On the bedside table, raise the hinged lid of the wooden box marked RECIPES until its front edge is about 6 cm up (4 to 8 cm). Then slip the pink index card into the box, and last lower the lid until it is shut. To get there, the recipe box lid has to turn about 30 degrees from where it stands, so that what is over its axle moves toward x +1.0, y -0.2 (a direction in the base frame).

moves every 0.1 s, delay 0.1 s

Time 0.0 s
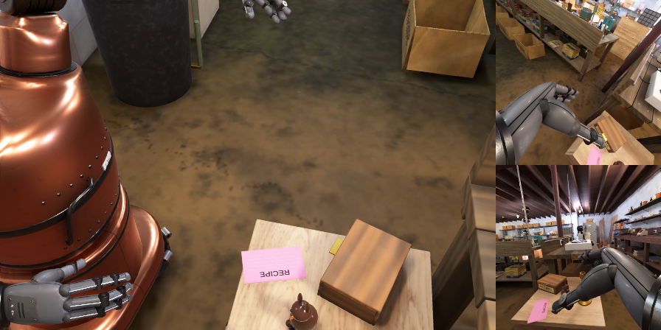C546 R448633326560543567580464452081t513490603i518589604m503590605r489590602e383551307 L506592429551550430437466430081t513510603i518411604m503411605r489410602e414517477

hold
Rm500499500
Ri498500500m500484499r500491501
Ri496500500m500463488r500464495
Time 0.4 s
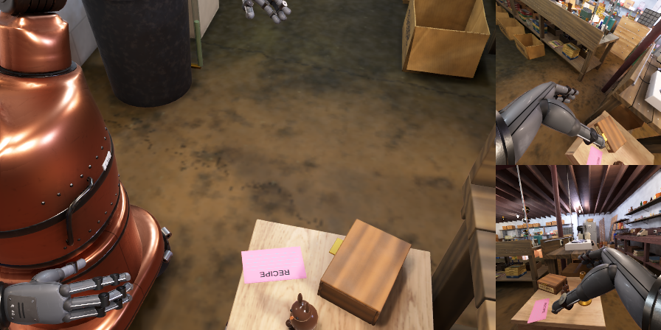C546 R448633326560543567580464452081t513490603i518589604m503589605r489590602e383551307 L506592429551550430437466430081t513510603i518411604m503411605r489410602e414517477

Ri496500500m501453468r502446473
Ri497500500m502465463r502457456
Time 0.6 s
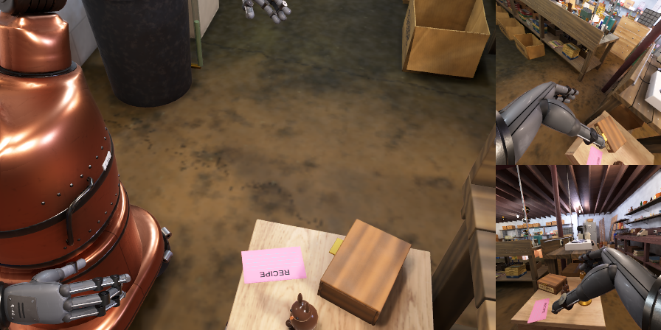C546 R448633326560543567580464452073t513490603i515589604m503562599r489565601e383551307 L506592429551550430437466430081t513510603i518411604m503411605r489410602e414517477

Rr502480461
Rr501497479
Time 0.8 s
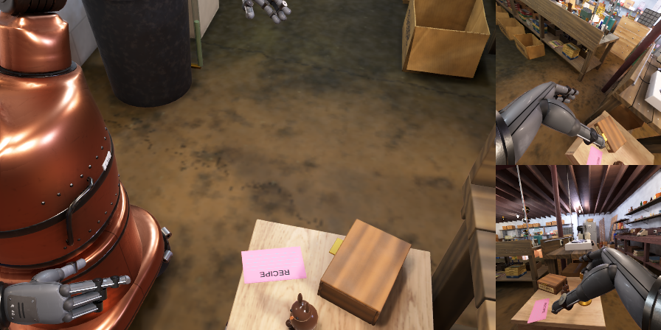C546 R448633326560543567580464452061t513490603i513589604m505539572r491534569e383551307 L506592429551550430437466430081t513510603i518411604m503411605r489410602e414517477

Rm500498494
Rm500500496r500500497
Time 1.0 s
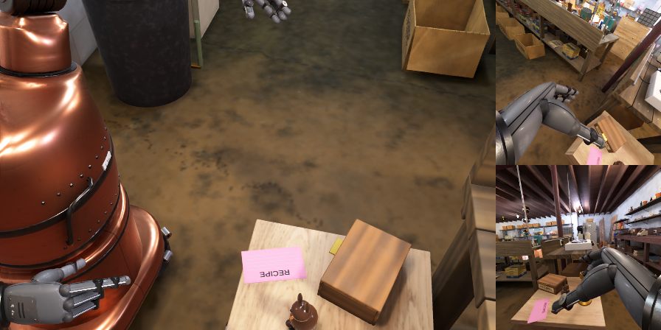C546 R448633326560543567580464452060t513489603i513589604m505537566r492533558e383551307 L506592429551550430437466430081t513510603i518411604m503411605r489410602e414517477

Rm500500497 Lm500501500
Li498500500m500516499r500509501
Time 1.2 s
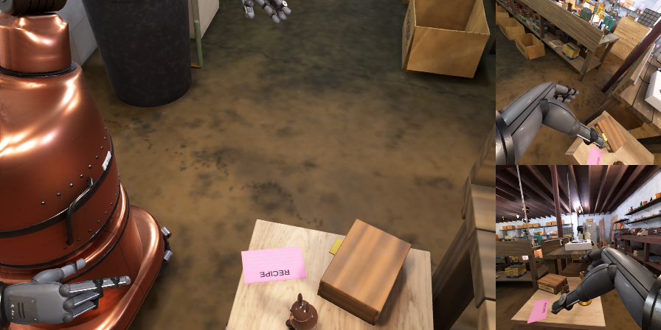C546 R448633326560543567580464452060t513489603i513589604m505536563r492533556e383551307 L506592429551550430437466430081t513510603i518411604m503411605r489410602e414517477

Li496500500m500537488r500536496
Li496500500m501547468r502554473
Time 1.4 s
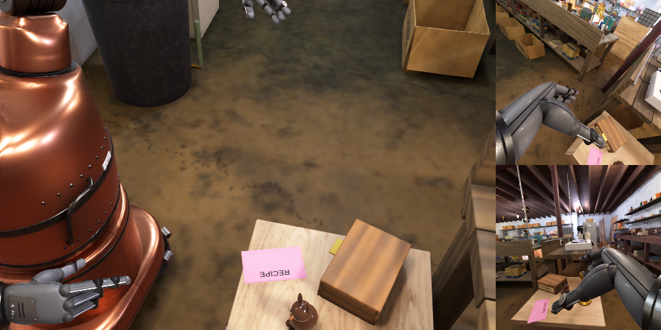C546 R448633326560543567580464452061t513489603i513589604m505536563r492533556e383551307 L506592429551550430437466430081t513510603i517411604m503420605r489416603e414517477

Li497500500m502535463r502544457
Lr502521462
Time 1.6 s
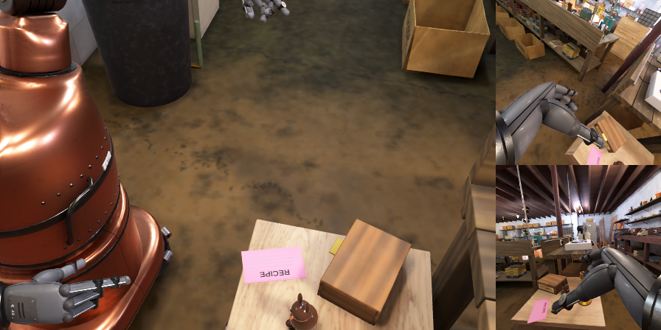C546 R448633326560543567580464452061t513489603i513589604m505536563r492533556e383551307 L506592429551550430437466430065t513510603i514411604m504455584r490457588e414517477

hold
Lm500501494
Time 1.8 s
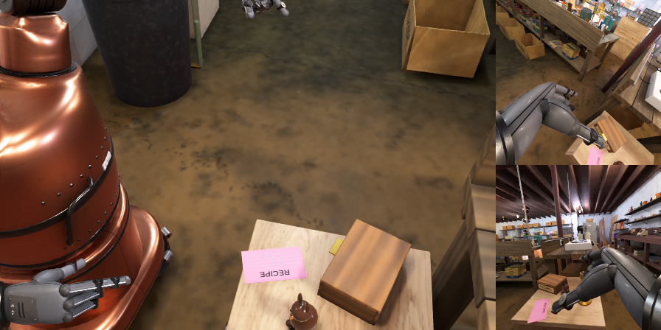C546 R448633326560543567580464452060t513489603i513589604m505536563r492533556e383551307 L506592429551550430437466430061t513510603i513411604m505463568r491467561e414517477

Lm500500496r500499496
Re493502497 Lm500500497
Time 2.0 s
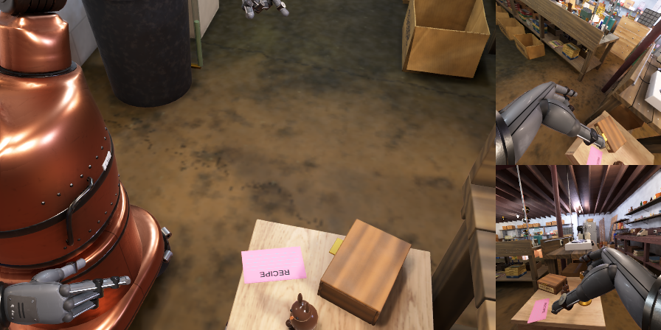C546 R448633326560543567580464452060t513489603i513589604m505536563r492533556e383551307 L506592429551550430437466430061t513511603i513411604m505464565r491467559e414517477

Re481505493
Re473507491
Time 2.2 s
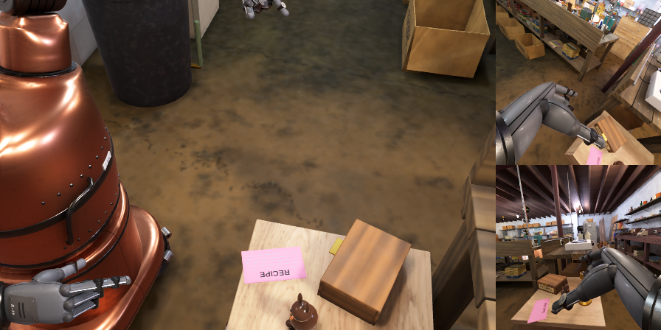C546 R448633326560543567580464452060t513489603i513589604m505536563r492533556e382551307 L506592429551550430437466430061t513511603i513411604m505463563r491466556e414517477

Re471509491
Re471510491
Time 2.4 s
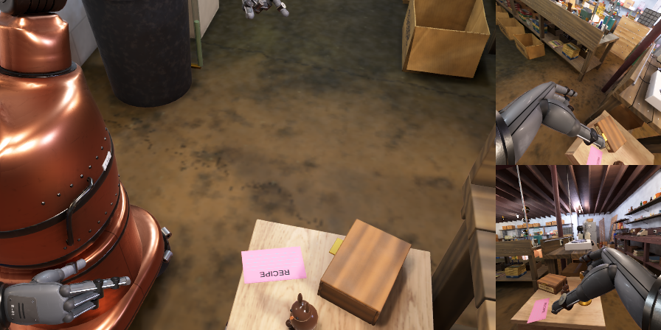C546 R448633326560543567580464452060t513489603i513589604m505536563r492533556e376552305 L506592429551550430437466430061t513511603i513411604m505464563r491466556e414517477

Re471512492
Re471514493
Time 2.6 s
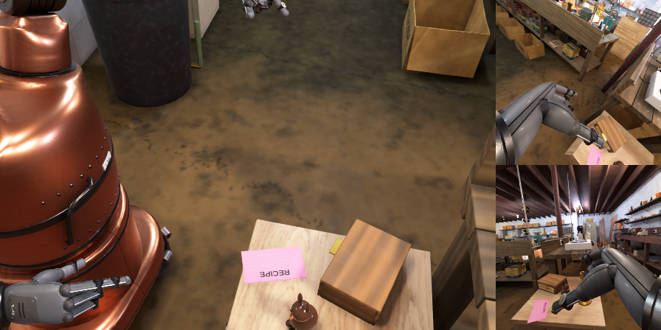C546 R448632326560543567580464452060t513489603i513589604m505536563r492533556e370555303 L506592429551550430437466430061t513511603i513411604m505464563r491466556e414517477

Re470517493
Re470518494
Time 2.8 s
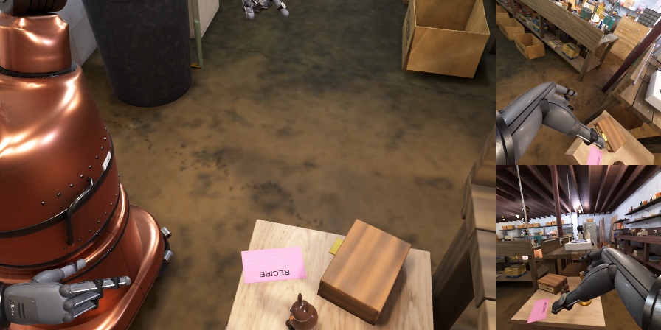C546 R448633326560543567580464452060t513489603i513589604m505536563r492533556e363558301 L506592429551550430437466430061t513511603i513411604m505464563r491466556e414517477

Re470521495
R499500500e469524497
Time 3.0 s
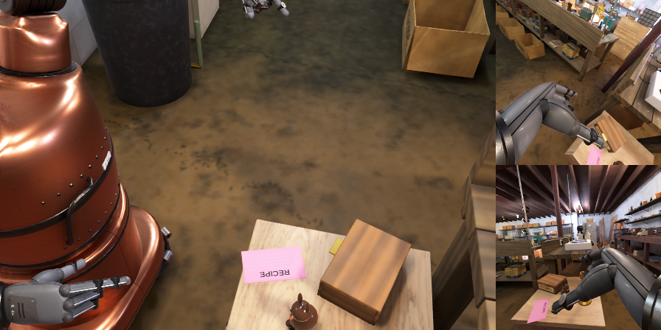C546 R448632326560543567580464452060t513489603i513589604m505536563r492533556e357562300 L506592429551550430437466430061t513511603i513411604m505464563r491466556e414516476

Re469526498
Re470529499
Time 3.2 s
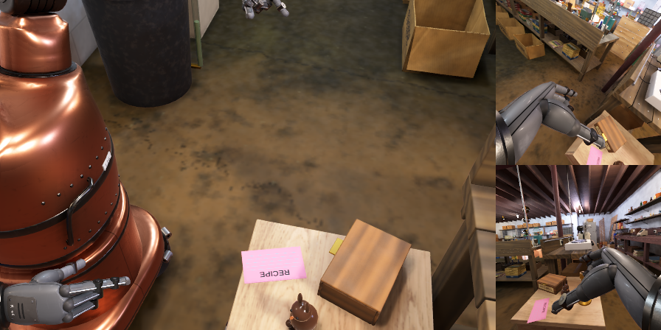C546 R448633326560543567580464452060t513489603i513589604m505536563r492533556e350567299 L506592429551550430437466430061t513511603i513411604m505464563r491466556e414517477

R500500499499500500500e472532501
Re474532502
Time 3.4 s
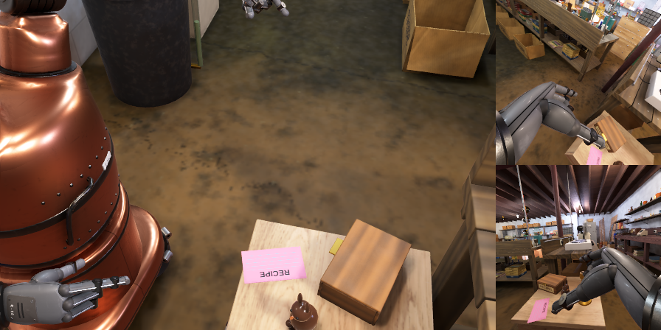C546 R448632326560543567580464452060t513489603i513589604m505536563r492533556e343573298 L506592429551550430437466430061t513511603i513411604m505464563r491466556e414516477

Re476533504
Re479532505
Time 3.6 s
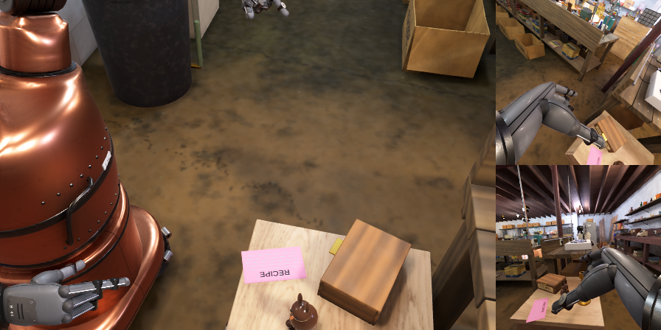C546 R448632326560543567580463452060t513489603i513589604m505536563r492533556e337581299 L506592429551550430437466430061t513511603i513411604m505464563r491466556e414516476

Re484529505
Re489522505
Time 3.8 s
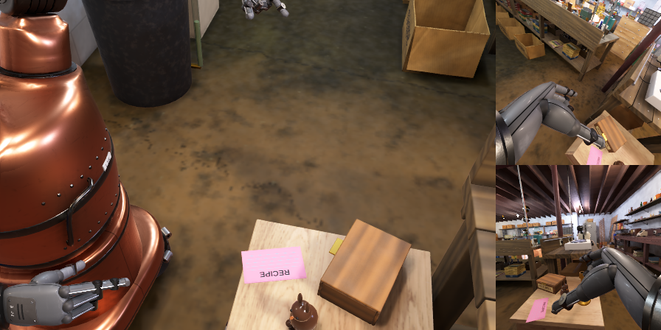C546 R448632326560543567580463452060t513489603i513589604m505536563r492533556e333588300 L506592429551550430437466430061t513511603i513411604m505464563r491466556e414517477

R500500499500501500500e490520505
Re492518505
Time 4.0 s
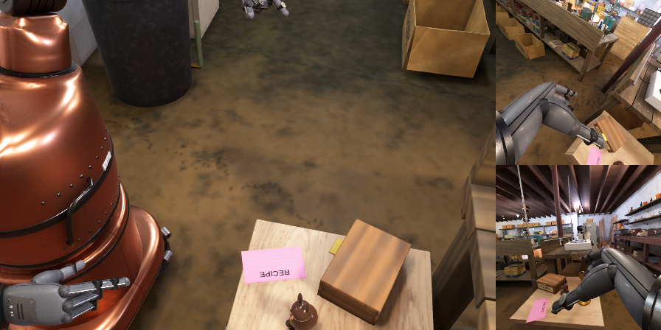C546 R448633326560543567580463452060t513489603i513589604m505536563r492533556e330593301 L506592429551550430437466430061t513511603i513411604m505464563r491466556e414517477

Re495515504
Re495514504
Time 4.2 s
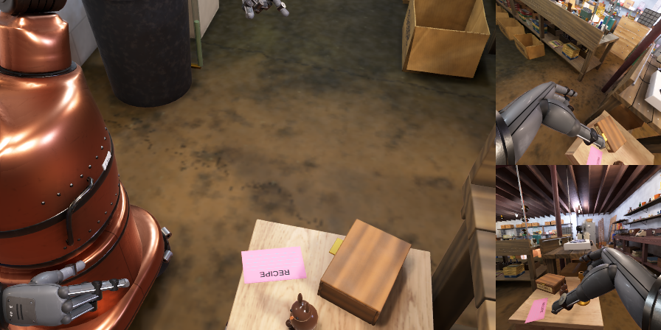C546 R448632326561543567580463452060t513489603i513589604m505536563r492533556e328597302 L506592429551550430437466430061t513511603i513411604m505464563r491466556e414517476

R500501501501501501500t500509501i500492501e496514504 L500502500499499501500t500491501i500508501
R502504503504503501500t500512501i500489501e496520505 L502506497497498502500t500488501i500511501
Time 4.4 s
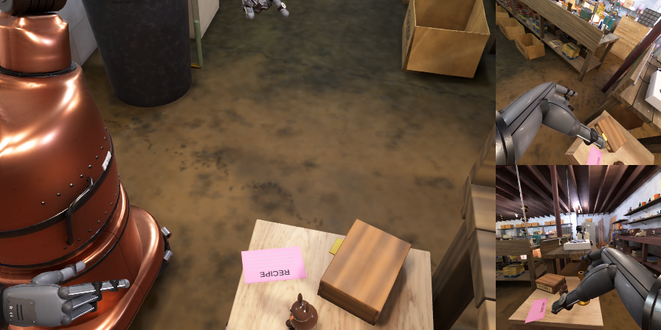C546 R448633326561543567580464451060t513490603i513588604m505536563r492533556e327600303 L506592429551550430437466430060t513510603i513412604m505464563r491466556e414517476

R504508506507506501500t500514501i500485501 L504513493494497504500t500486501i500515501
R505512509509508502500t500512500i500487500 L505520490492495506500t500488500i500513500
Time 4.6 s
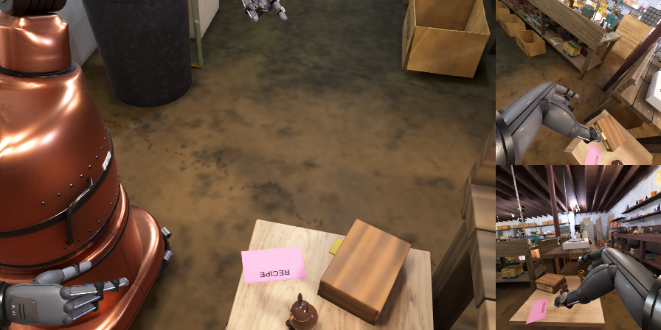C546 R448634327562541567578467448046t513499605i513579605m505536563r492533556e326604304 L507594428551549429439462430046t513501605i513421605m505464563r491466556e415517476

R506515511511510502500t500512500i500487500 L506525489490493507500t500488500i500513500
R507516512513511502500t500512500i500488500 L507528487489492508500t500488500i500512500
